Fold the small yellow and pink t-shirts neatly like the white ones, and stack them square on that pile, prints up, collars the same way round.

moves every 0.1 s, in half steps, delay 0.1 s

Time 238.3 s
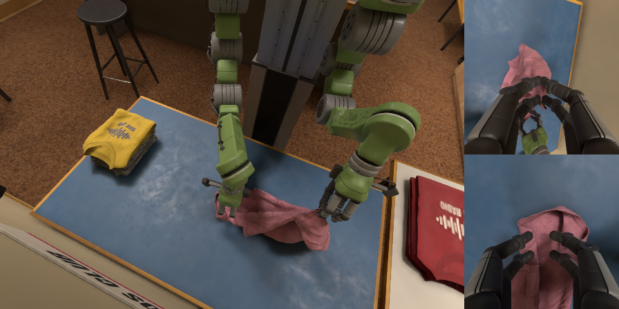C558 R515687316500600500525500597026t518479647i518521646m482521646r482479646e511641392 L575639294483591463463459417000t518503647i518494649m482493648r482508648e595632375

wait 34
R504492499499502496500t500499500i500501500m500501500r500499500
R511482494496504491500t500497500i500503500m500503500r500497500
R520474490495504487500t500497500i500504500
R525472489494504482500m500503500r500497500
R527474487494506478500t500497500i500504500m500504500r500496500
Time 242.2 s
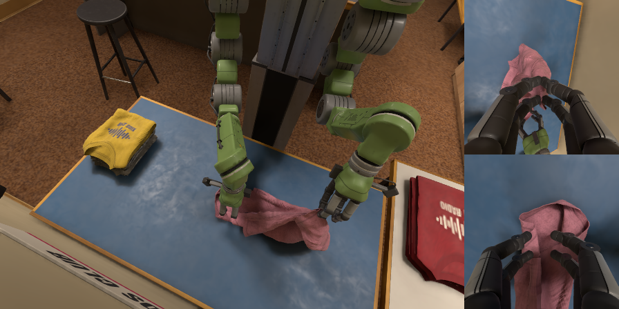C558 R518684315506600498527500596030t518477647i518523646m482523646r482477646e511640391 L575639294483591463463459417000t518503647i518494649m482493648r482508648e595632375

R527480487494506478500t500497500
R527488487494506480500t500497500i500503500m500503500r500497500
R527492487494506482500t500498500
R529498490494504482500
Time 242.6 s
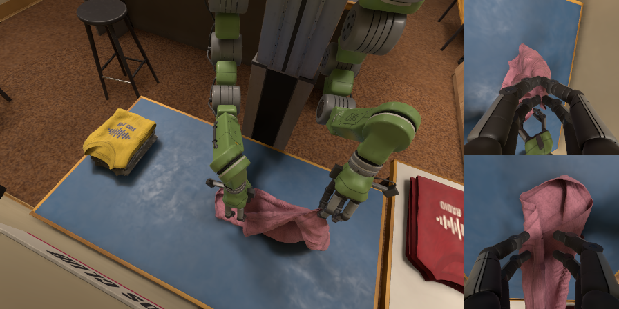C558 R524679311520598493531500595037t518473647i518527646m482527646r482473646e510640390 L575639294483591463463459417000t518503647i518494649m482493648r482508648e595632375

R531498488493504484500
R529498488495504487500
R524498491495504487500
R518502494496502491500
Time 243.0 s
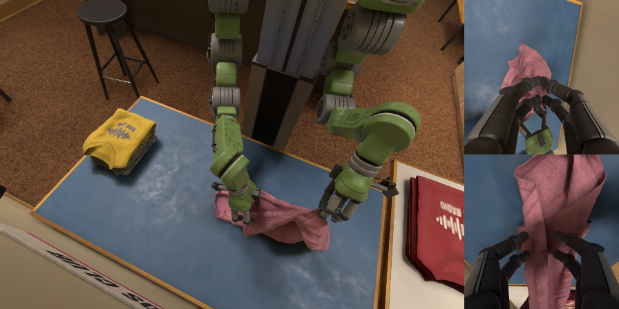C558 R531679308531594489534500594039t518472647i518528646m482528646r482472646e510642389 L575639294483591463463459417000t518503647i518494649m482493648r482508648e595632375

R513504497
R511510498498500498500
R509516498
R507522497
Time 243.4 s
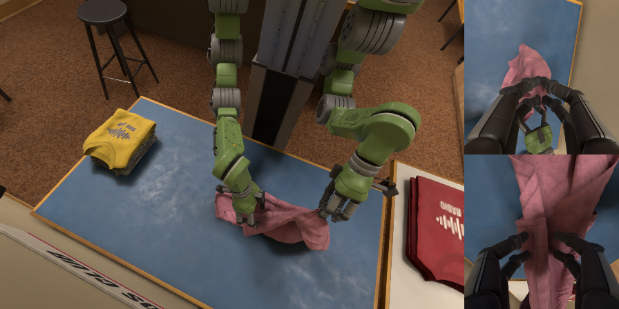C558 R534680307535593487535500594039t518472647i518528646m482528646r482472646e510643390 L575639294483591463463459417000t518503647i518494649m482493648r482508648e595632375

R506524499
R504522503500500500500
R502516502
R500510502
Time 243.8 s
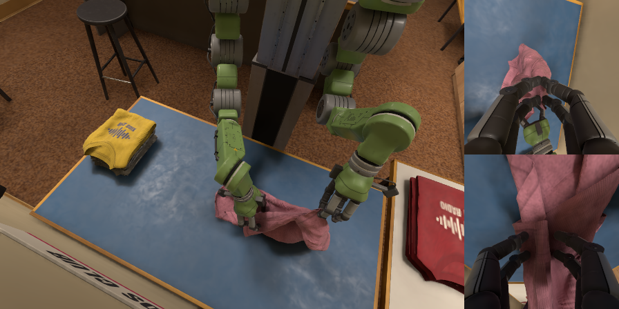C558 R536685306535593487535500594039t518472647i518528646m482528646r482472646e510644390 L575639294483591463463459417000t518503647i518494649m482493648r482508648e595632375

hold
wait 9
Rt500503500i500497500m500497500r500503500
Rt500505500i500495500m500495500r500504500
Rt500505500r500504500
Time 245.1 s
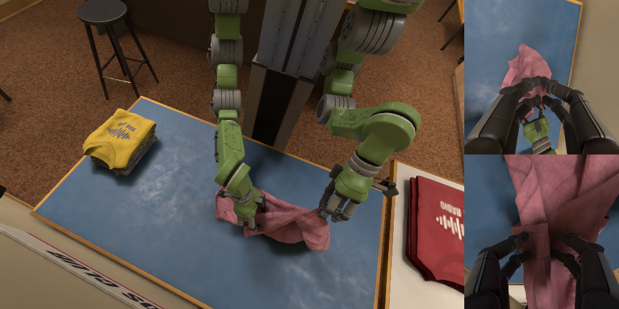C558 R536687306535593487535500594039t518473647i518527646m482527646r482473646e510644390 L575639294483591463463459417000t518503647i518494649m482493648r482508648e595632375

Rt500505500i500495500m500495500r500504500
Rt500505500i500495500m500495500r500504500
Rt500505500i500495500m500495500r500504500
Rt500505500i500495500m500495500r500504500
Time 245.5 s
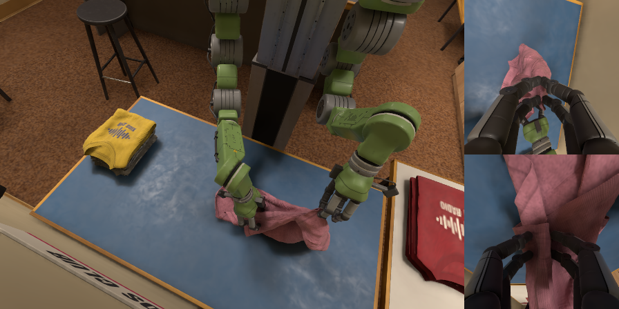C558 R536687306535593487535500594026t518479647i518521646m482521646r482478646e510644390 L575639294483591463463459417000t518503647i518494649m482493648r482508648e595632375

Rt500505500i500495500m500495500r500504500
Rt500505500i500495500m500495500r500504500
Rt500505500i500495500m500495500r500504500
Rt500505500i500495500m500495500r500504500
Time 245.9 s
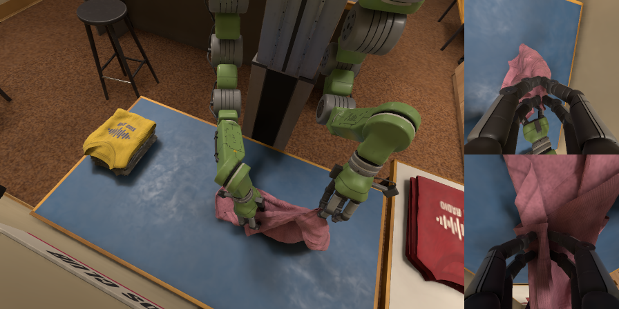C558 R536687306535593487535500594014t518486647i518516647m482516647r482482646e510644390 L575639294483591463463459417000t518503647i518494649m482493648r482508648e595632375

Rt500505500i500495500m500495500r500504500
Rt500505500i500495500m500495500r500504500
Rt500505500i500495500m500495500r500504500
Rt500505500i500495500m500495500r500504500
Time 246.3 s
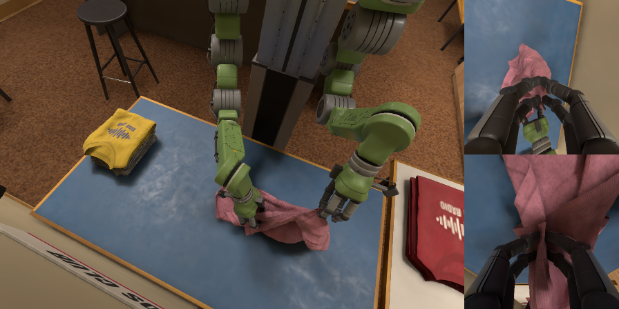C558 R536687306535593487535500594003t518491647i518511647m482510647r482487646e510644390 L575639294483591463463459417000t518503647i518494649m482493648r482508648e595632375

Rt500506499i500493499m500495500r500505500
Rt500508499i500492499m500494500r500505500
Rt500503498i500497498m500493499r500506499
Rt500503498r500507499
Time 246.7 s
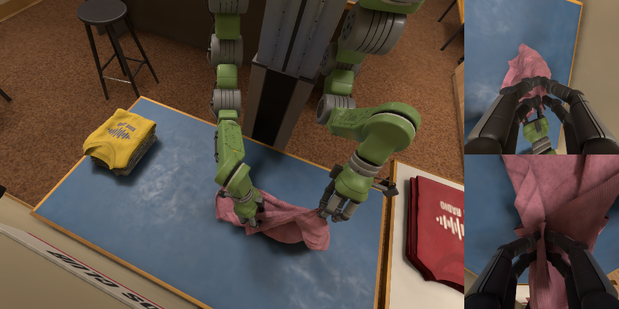C558 R536687306535593487535500594002t518493649i518510649m482507648r482489648e510644390 L575639294483591463463459417000t518503647i518494649m482493648r482508648e595632375

Ri500496498m500496498r500506499
Rt500516493i500480491m500481490r500518491
Rt500525487i500467482m500468480r500531481
Rt500531481i500458472m500459470r500540472
Rr500539473
Rm500460471
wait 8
R495488505498500502500 L499496504
R492476509497502505500 L497496504
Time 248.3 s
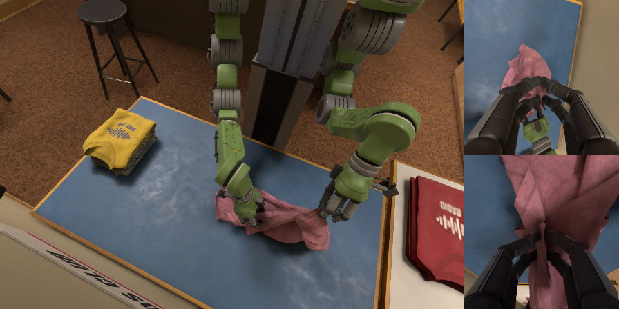C558 R536687306535593487535500594000t518494648i518510648m482506648r482490648e510644390 L575639294483591463463459417000t518503647i518494649m482493648r482508648e595632375

R485462511494502507500 L495494505498500500500
R481452514494502509500 L491490504
R476448515494502511500 L489488506
R477448513494502511500 L487486505498502502500
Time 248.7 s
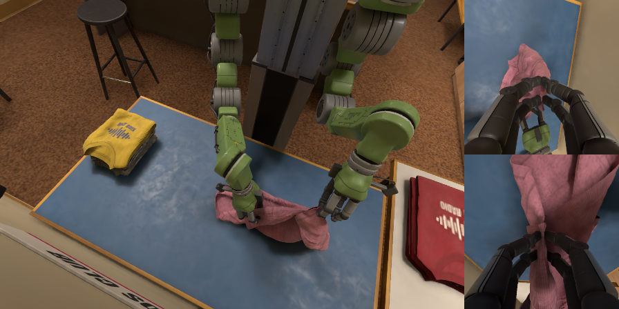C558 R533680308530594483536505593000t518494648i518510648m482506648r482489648e510644392 L574638294483591462463459417000t518503647i518494649m482493648r482508648e595632375

R475448513494502509500 L485486503
R472448515494502509500 L483484503
R470446514494502511500 L481484504498500500500
R468446516494502511500 L481482504
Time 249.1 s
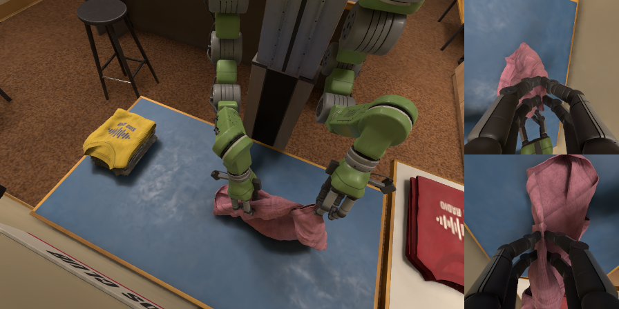C558 R527669310523595478537513592000t518494648i518510647m482506648r482489648e510642394 L571636294482591461462458418000t518503647i518494649m482493648r482508648e594631374

R468446516494502511500 L479480504498500502500
R466446515494502511500 L479480504498500502500
R464446515492504511500 L476480505496500501500
R460446516490504510500 L474478505493500503500
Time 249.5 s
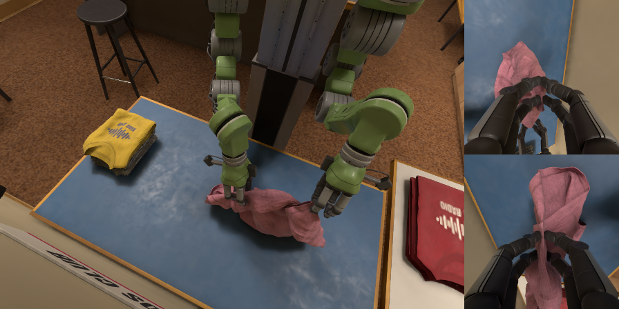C558 R520657313515595472537520591000t518494648i518510647m482506648r482489648e509639396 L567632295482590460463456418000t518503647i518494649m482493648r482508648e593629373

R456444517489504512500 L471474504493500503500
R452442516491504512500 L467472503493500503500
R448442516491504512500 L462470504493500503500
R446442515490504510500 L460470504493500505500
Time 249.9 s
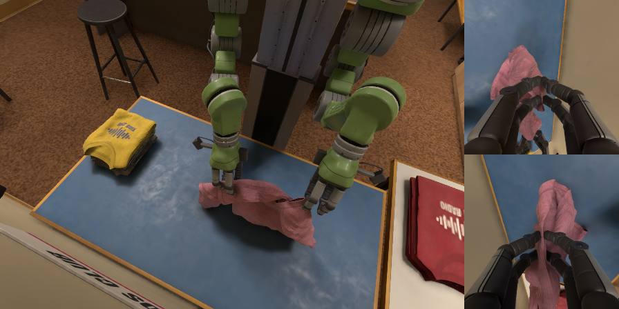C558 R511646316507593465538530588000t518494648i518510647m482506648r482489648e508635398 L560627295481588456463452420000t518503647i518494649m482493648r482508648e591628372

R444442515490504510500 L458466504493500505500
R442442514489504512500 L458464504493500503500
R442442512489504512500 L456464503493500503500
R443444510489504512500 L455464501493502503500
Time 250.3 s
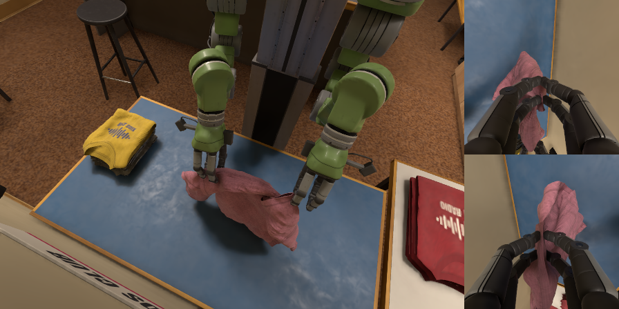C558 R498633318498591458537540584000t518494648i518510647m482506648r482489648e505630400 L552620295479585452465447423000t518503647i518494649m482493648r482508648e587626370

R443444508489504512500 L455462499493500505500
R445444507489504512500 L457460499493500505500
R448444503490504510500 L458462497493500503500
R451444502490504510500 L458462495493500503500
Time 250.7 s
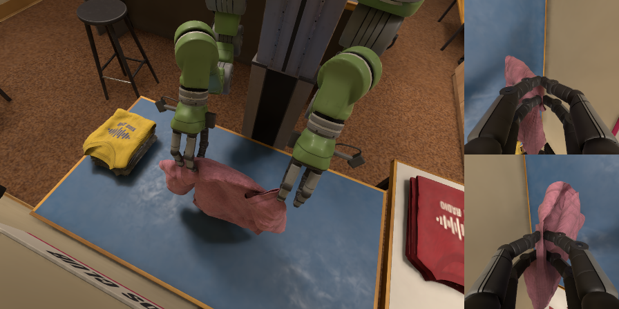C558 R486622319490587451536549579000t518494648i518510647m482506647r482489648e502625400 L542613294477582448466443425000t518503647i518494649m482493648r482508648e581622367

R451442498492504511500 L458460493493500505500
R450442496492504509500 L457458491493502505500
R449442491492504509500 L456456487493500503500
R448442487490504508500 L454454484493500503500
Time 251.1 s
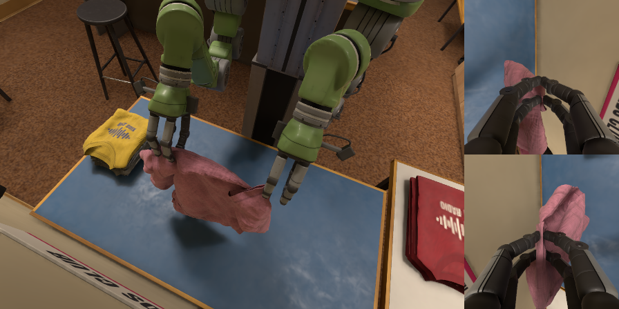C558 R475610318483583446534556575000t518494648i518510647m482506647r482489648e498619397 L532604292475579445467439428000t518503647i518494649m482493648r482508648e575617363

R448444485490504510500 L454454484493500503500
R450446483492504509500 L455456482493500503500
R455452482492502509500 L457458481493500505500
R457456481492502509500 L461460480493500505500
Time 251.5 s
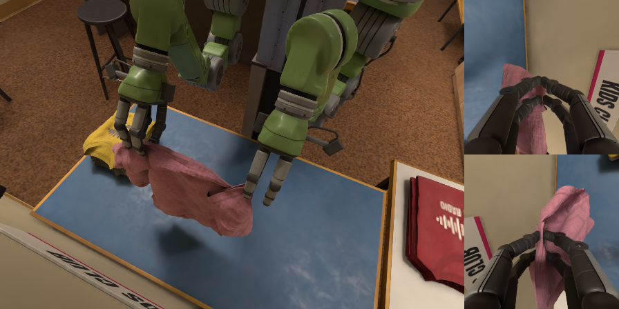C558 R463598315477578442533562571000t518494648i518510647m482506647r482489648e493613391 L522595288474577441468436430000t518503647i518494649m482493648r482508648e567610358

R461464480492502507500 L464466478
R464468478493502505500 L466470477495502503500
R466474477493502505500 L467474475493502503500
R468478475 L468478475495500503500
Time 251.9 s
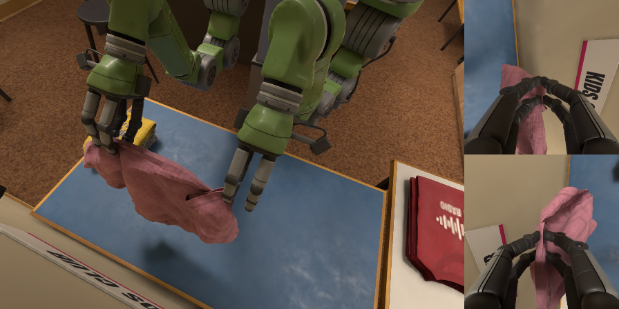C558 R454590310473574439530567568000t518494648i518510647m482506647r482489648e488608386 L513588283472574439469433433000t518503647i518494649m482493648r482508648e561604353

R476484479496500501500 L476482479495500503500
R485488485 L485488485
R495494495 L495494493
R500494502498500502500 L502496500
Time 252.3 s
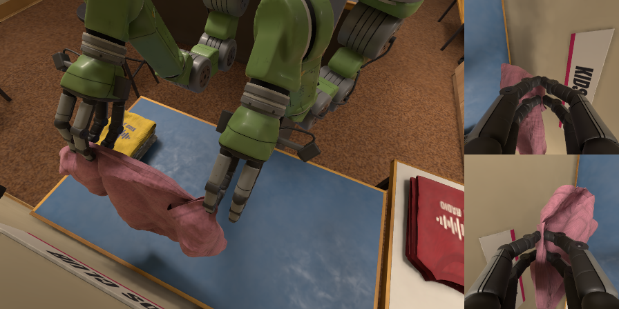C558 R448587304472573437530569566000t518494648i518510647m482506647r482489648e484606382 L507584278471572437470431434000t518503647i518494649m482493648r482508648e557601350

R504498503
R504498503
hold
hold
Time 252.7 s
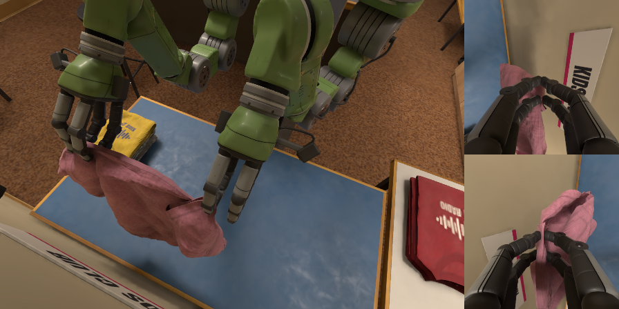C558 R448587304471572437530569566000t518494648i518510647m482506647r482489648e484606382 L507584278471572437470430435000t518503647i518494649m482493648r482508648e556601350

L504500501
R504498503
R505498503
hold
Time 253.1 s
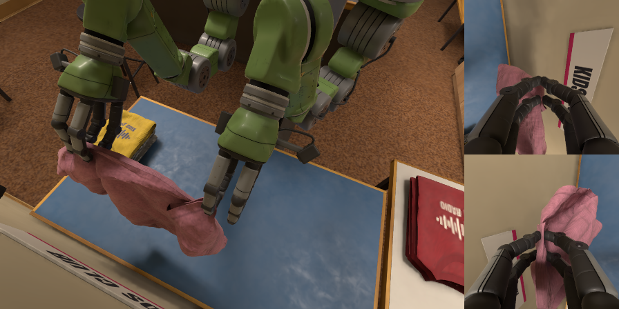C558 R448587304471572437530569566000t518494648i518510647m482506647r482489648e484606382 L507584277471572437470431435000t518503647i518494649m482493648r482508648e557601350

hold
hold
hold
hold
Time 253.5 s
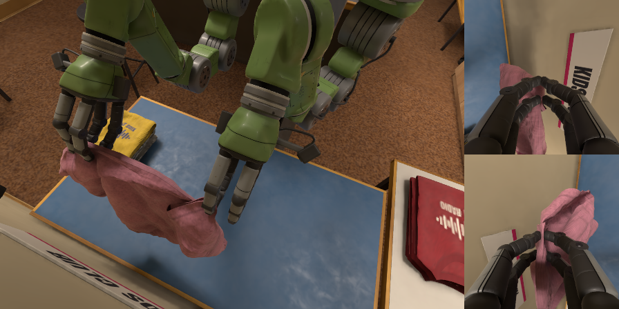C558 R449587304471572437530569566000t518494648i518510647m482506647r482489648e484606382 L507584278471572437470431435000t518503647i518494649m482493648r482508648e557601350

hold
hold
hold
hold
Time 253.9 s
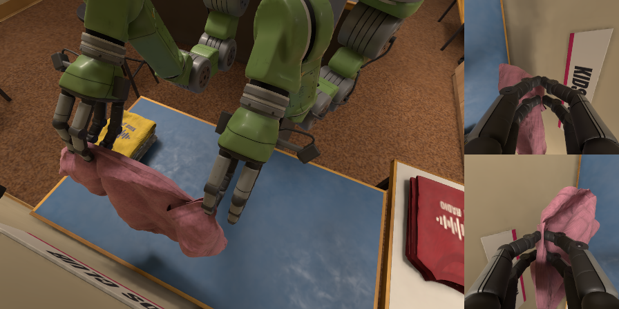C558 R448587304471572437530569566000t518494648i518510647m482506647r482489648e484606382 L507584277471572437470431435000t518503647i518494649m482493648r482508648e557601350

hold
hold
hold
hold
